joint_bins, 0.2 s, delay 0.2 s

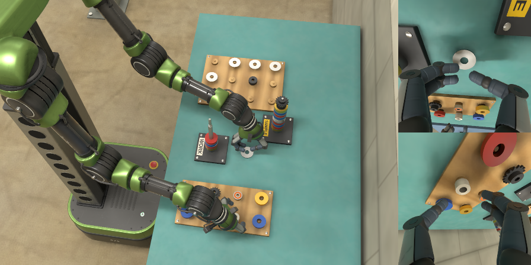R joints 14 11 86 1 -57 -138, 622 -290 63, 23 41 -88, -70 70 14, 62, tips 0 -40 146, 12 39 147, -12 39 147. L joints -21 25 62 -4 -47 -156, 636 -17 20, -5 -19 -98, 100 -6 -4, 16, tips 0 16 126, 12 -17 129, -12 -17 129. Torso joints 719. Base. Camera 672 -815 1604, -13 47 -87, 99 16 -6

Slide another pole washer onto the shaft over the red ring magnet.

128 128 128 128 128 128 126 128 128 128 128 128 128 128 128 128 128 128 128 128 128 128 25 128 125 127 128 130 128 128 130 127 128 128 128 128
